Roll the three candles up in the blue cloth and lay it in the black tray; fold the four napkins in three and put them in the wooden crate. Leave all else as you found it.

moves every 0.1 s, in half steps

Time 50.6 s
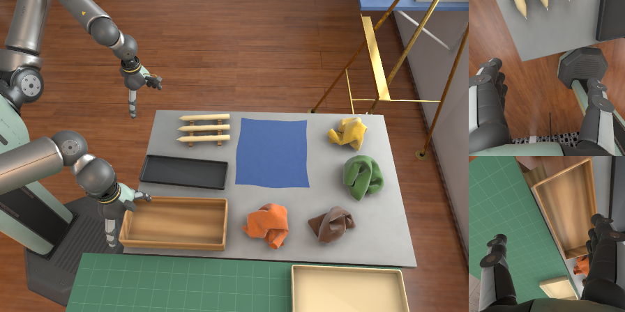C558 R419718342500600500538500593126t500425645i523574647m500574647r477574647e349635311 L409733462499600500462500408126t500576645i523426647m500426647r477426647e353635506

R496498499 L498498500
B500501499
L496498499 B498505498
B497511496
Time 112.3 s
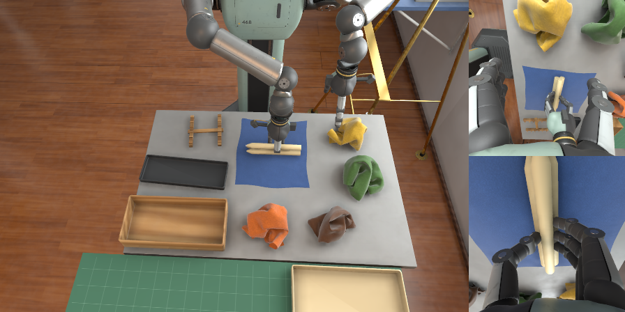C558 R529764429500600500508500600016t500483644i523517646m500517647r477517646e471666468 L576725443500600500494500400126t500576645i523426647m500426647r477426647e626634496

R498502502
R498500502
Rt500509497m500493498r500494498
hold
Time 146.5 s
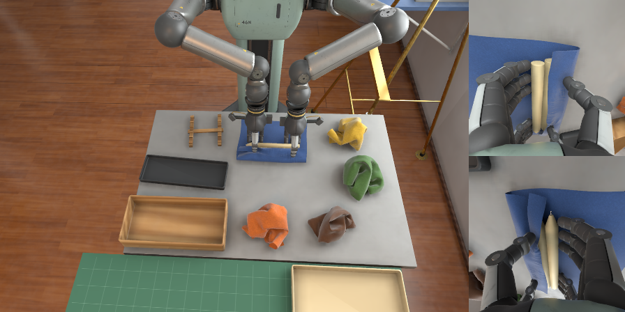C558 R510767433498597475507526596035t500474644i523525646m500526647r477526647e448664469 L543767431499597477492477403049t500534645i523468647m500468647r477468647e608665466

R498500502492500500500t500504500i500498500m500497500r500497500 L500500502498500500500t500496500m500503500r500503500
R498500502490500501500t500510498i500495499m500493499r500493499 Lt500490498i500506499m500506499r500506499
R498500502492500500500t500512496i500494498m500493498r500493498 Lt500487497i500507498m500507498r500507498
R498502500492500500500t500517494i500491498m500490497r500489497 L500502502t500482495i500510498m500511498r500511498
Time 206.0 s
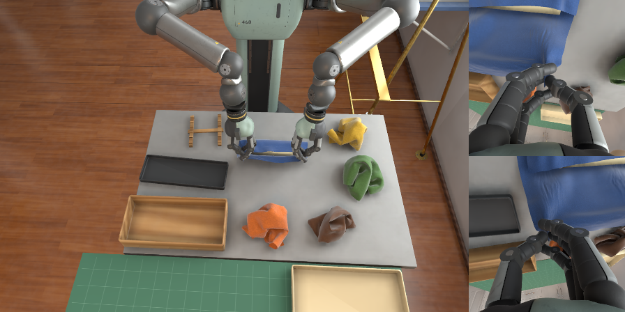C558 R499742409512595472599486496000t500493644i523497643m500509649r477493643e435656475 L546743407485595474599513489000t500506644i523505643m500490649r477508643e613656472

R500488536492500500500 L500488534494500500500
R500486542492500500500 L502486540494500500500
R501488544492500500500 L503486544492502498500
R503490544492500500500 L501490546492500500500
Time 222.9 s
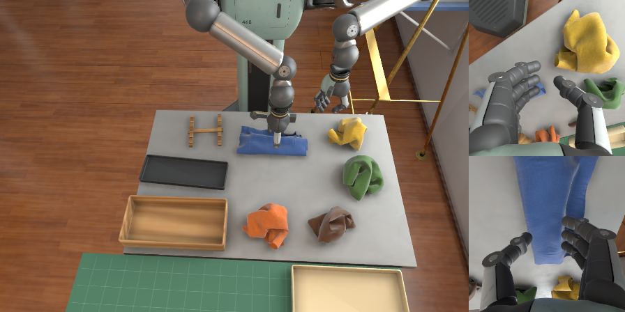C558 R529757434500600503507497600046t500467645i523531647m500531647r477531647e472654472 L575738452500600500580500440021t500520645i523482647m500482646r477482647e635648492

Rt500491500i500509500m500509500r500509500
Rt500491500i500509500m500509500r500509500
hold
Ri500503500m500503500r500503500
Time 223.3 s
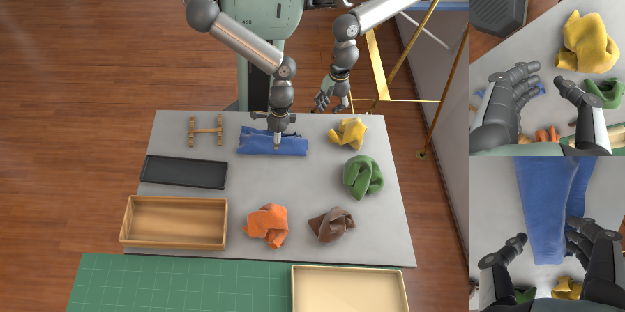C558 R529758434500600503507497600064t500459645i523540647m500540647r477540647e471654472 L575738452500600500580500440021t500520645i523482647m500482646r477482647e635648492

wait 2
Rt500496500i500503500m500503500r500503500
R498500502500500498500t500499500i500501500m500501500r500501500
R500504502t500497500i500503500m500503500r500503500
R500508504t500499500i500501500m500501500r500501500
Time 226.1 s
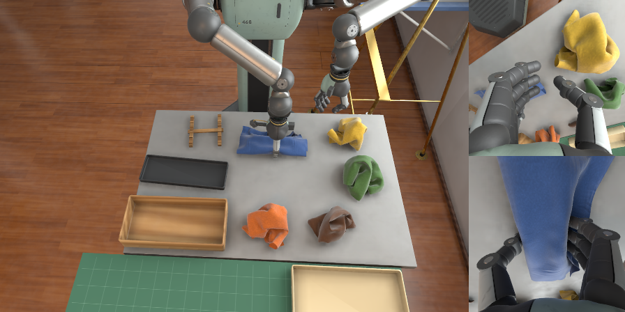C558 R529769434500600503507497600062t500456645i523536647m500535647r477535647e472662470 L575738452500600500580500440021t500520645i523482647m500482646r477482647e635648492

Rt500500499i500488500m500496500r500488500
Rt500508499i500497499m500497499r500497499
Rt500522497i500492498m500492498r500492498
Rt500534493i500486496m500486496r500486496
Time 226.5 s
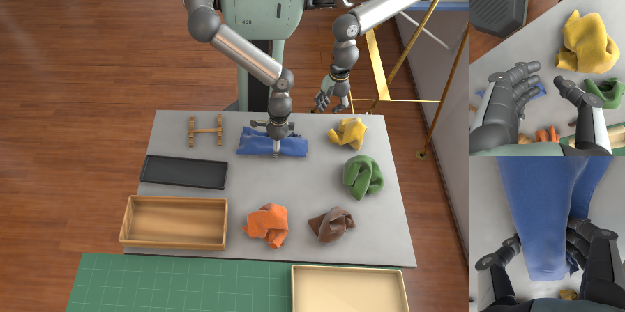C558 R529769434501600503507497600062t500454644i523534647m500534647r477534647e472662470 L575738452500600500580500440021t500520645i523482647m500482646r477482647e635648492

R498500502t500535492i500484496m500484496r500484496
Rt500532491i500484496m500484496r500484496
Rt500523493i500485497m500485497r500485497
Rt500516495i500486498m500486498r500486498
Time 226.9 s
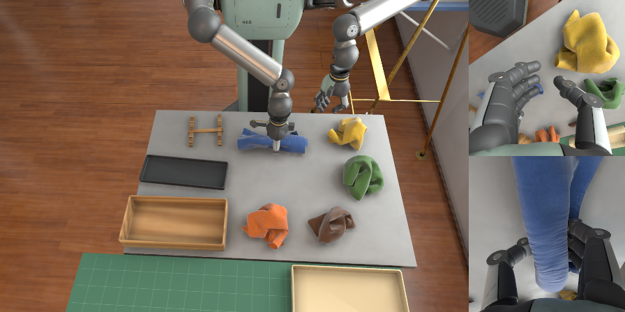C558 R529769434500600503507497600020t500482640i523520644m500520644r477520645e472662470 L575738452500600500580500440021t500520645i523482647m500482646r477482647e635648492

Rr500486497
Rt500517494i500486497m500486497r500485496
Rt500519493i500486496m500486496r500485496
Rt500520492m500486496
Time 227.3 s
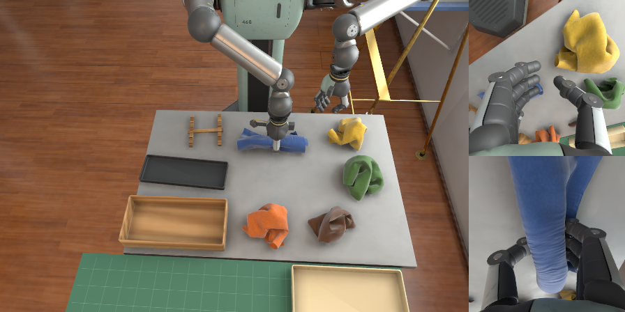C558 R529769434500600503508497600020t500480642i523517645m500517645r477518646e472662470 L575738452500600500580500440021t500520645i523482647m500482646r477482647e635648492

Rt500521491i500486495r500485495
Rt500522491m500486496
Rm500486495
Rr500485495
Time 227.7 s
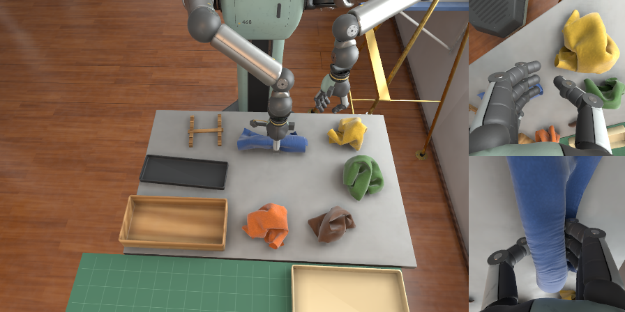C558 R529769434500600503507497600019t500480642i523517645m500517646r477518646e472662470 L575738452500600500580500440021t500520645i523482647m500482646r477482647e635648492

hold
hold
Rm500485495
hold
hold
Rr500484494
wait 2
Rt500523490
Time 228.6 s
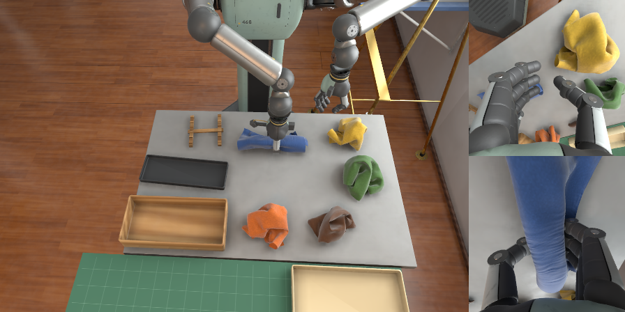C558 R529769434500600503507497600019t500480642i523517645m500517646r477517646e472662470 L575738452500600500580500440021t500520645i523482647m500482646r477482647e635648492

hold
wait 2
R498498502t500522491i500486496m500486495r500485495
R498494502t500521492i500487496m500487496r500486495
R498488502t500520492i500488496
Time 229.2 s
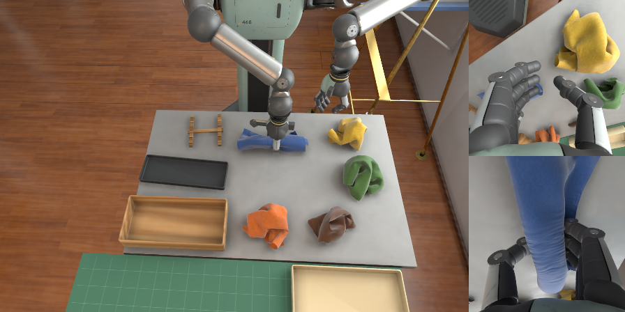C558 R529768434500600503507497600019t500479643i523516646m500516646r477517646e472661470 L575738452500600501580500440021t500520645i523482647m500482646r477482647e635648492

R498484502
R498480502t500519493i500488496r500487495
R498478500m500488496
R498476500r500488496
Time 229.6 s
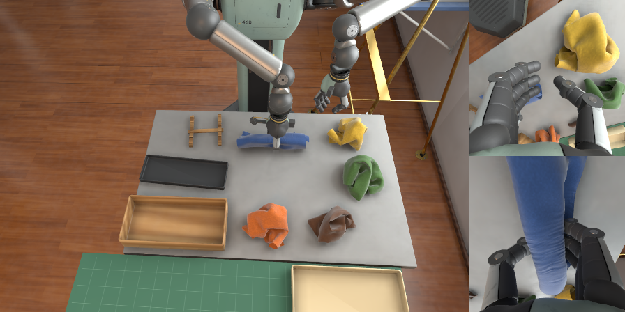C558 R529764434500600503507497600018t500480643i523516646m500516646r477516646e471659470 L575738452500600500580500440021t500520645i523482647m500482646r477482647e635648492

R496472500
R496466500
R496464500
R496468500
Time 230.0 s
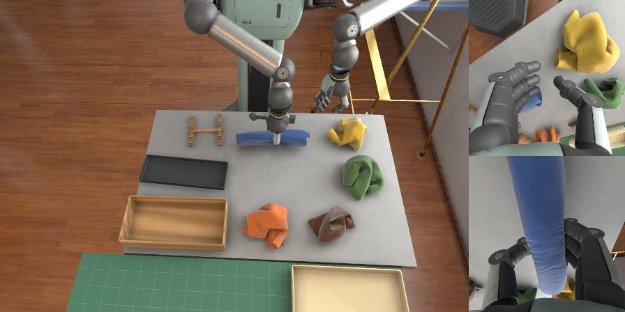C558 R528758433501600503507497600014t500483642i523515645m500514646r477514646e470655472 L575738452500600500580500440021t500520645i523482647m500482646r477482647e635648492

R496472500
R496478500t500512496i500491497m500491497
R496484500t500510497i500492498m500492498r500492498
R496490500t500509498r500493498
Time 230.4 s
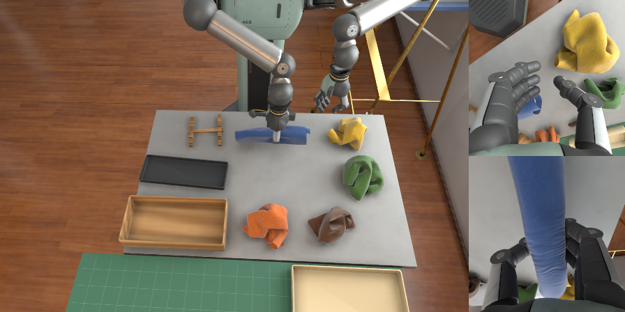C558 R528754433500600503507497600011t500484642i523514645m500513646r477512645e470653473 L575738452500600500580500440021t500520645i523482647m500482646r477482647e635648492

Rt500508498i500493498m500493498r500494498
Rt500507498i500493498r500494498
Rt500506499i500494499m500495499r500495499
Rt500504499i500495499r500496499
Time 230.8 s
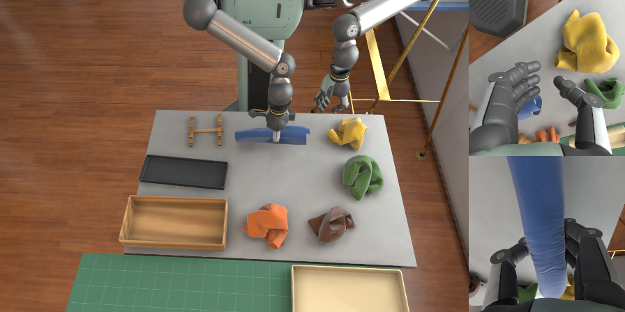C558 R528754433500600503507497600012t500483642i523514646m500513646r477512646e470653473 L575738452500600501580500440021t500520645i523482647m500482646r477482647e635648492

Rt500504499m500496499
Rt500503500i500496499r500497499
Rt500501500i500497499m500497499
Rr500498500
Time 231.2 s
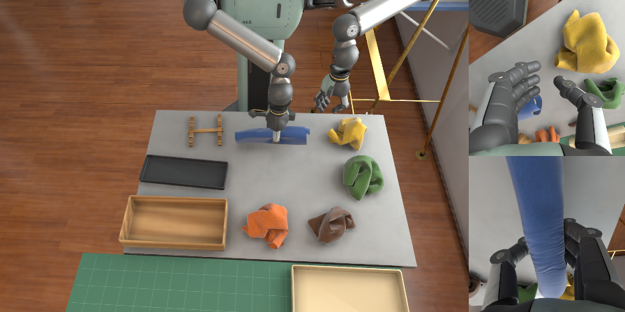C558 R528754433500600503507497600015t500481644i523514646m500513646r477512646e470653473 L575738452500600500580500440021t500520645i523482647m500482646r477482647e635648492

Rt500501500i500498499m500498499r500499500
Rt500501500m500498500
Rt500501500i500498500
Rt500501500
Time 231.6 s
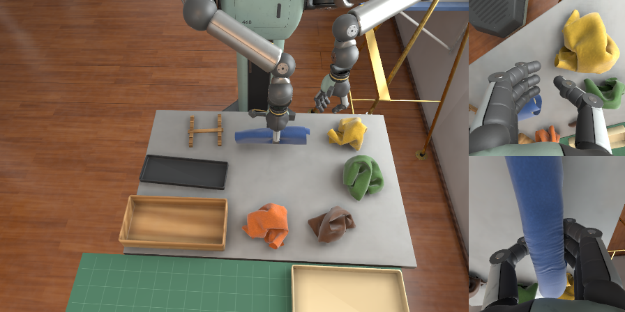C558 R528754433500600503507497600016t500480644i523514647m500513647r477513646e470653473 L575738452500600500580500440021t500520645i523482647m500482646r477482647e635648492

Ri500498500m500499500
Rt500501500
hold
hold
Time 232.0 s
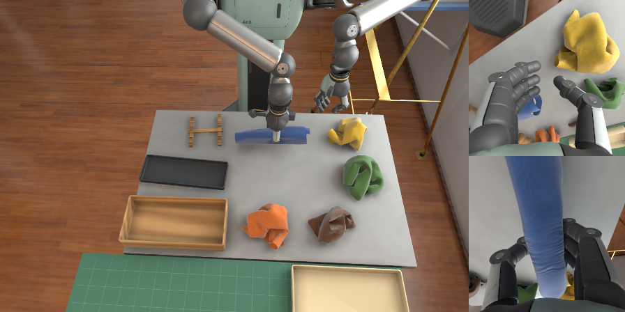C558 R528754433500600503507497600017t500479644i523514647m500514647r477513646e470653473 L575738452500600500580500440021t500520645i523482647m500482646r477482647e635648492

Rt500501500i500499499r500499500
Rt500500501r500500501
R490494499
R480492493t500501500
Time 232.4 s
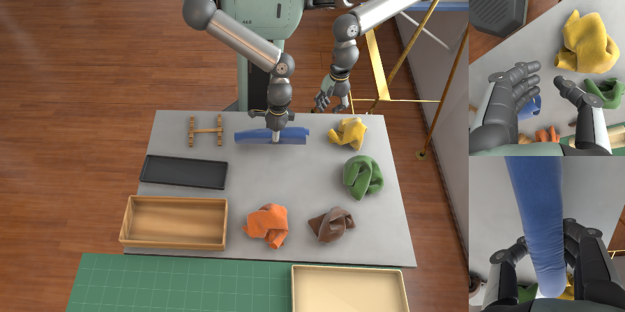C558 R527754432500600503507497600018t500478645i523514646m500514647r477513647e469653473 L575738452500600500580500440021t500520645i523482647m500482646r477482647e635648492

R467492488498502500500i500498500r500499499
R459490482
R451488479
R447486477498500500500
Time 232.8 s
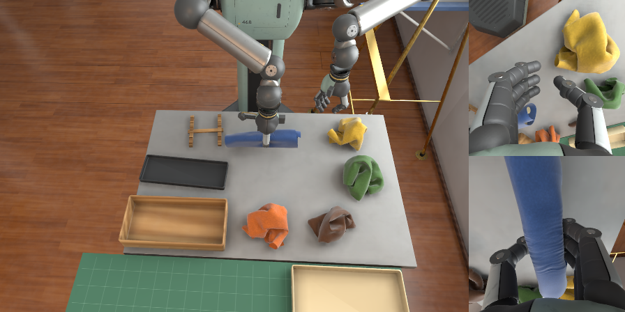C558 R517752428500600502508498600018t500478645i523514647m500514647r477513646e464651473 L575738452500600500580500440021t500520645i523482647m500482646r477482647e635648492

R444486475
R444486475498502502500
R444488475
R444490475498500500500e478492505
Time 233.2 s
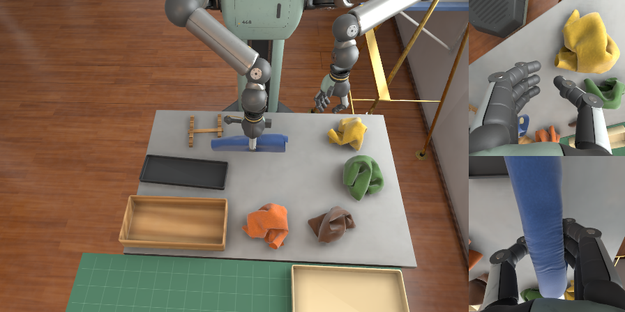C558 R506750422500600501509499600018t500478645i523514647m500514647r477513646e457650473 L575738452500600500580500440021t500520645i523482647m500482646r477482647e635648492

R444492473
R442492473498502500500
R444494473e474514496
R444496475e474520494
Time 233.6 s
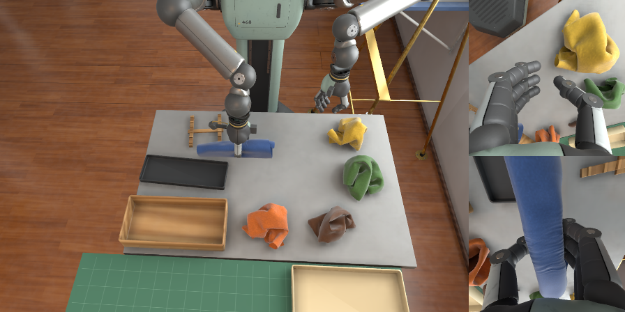C558 R494749416500600500510500600018t500478645i523514647m500514647r477513646e452650474 L575738452500600500580500440021t500520645i523482647m500482646r477482647e635648492

R444498475e478520493
R442498475e480522493
R444496475
R444498475
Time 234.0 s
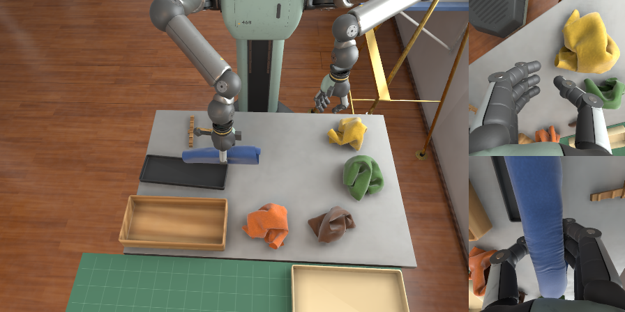C558 R481749410500600500510500600018t500478645i523514647m500514647r477513646e446654473 L575738452500600500580500440021t500520645i523482647m500482646r477482647e635648492

R444496475
R444496475
R442496473e492524492
R444498473500502500500
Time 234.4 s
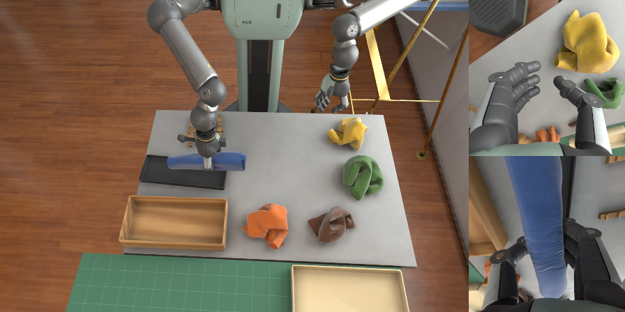C558 R469749404500600500510500599018t500478645i523514647m500514647r477513646e443656473 L575738452500600500580500440021t500520645i523482647m500482646r477482647e635648492

R444500475
R444496475
R447498477
R447504479498500500500
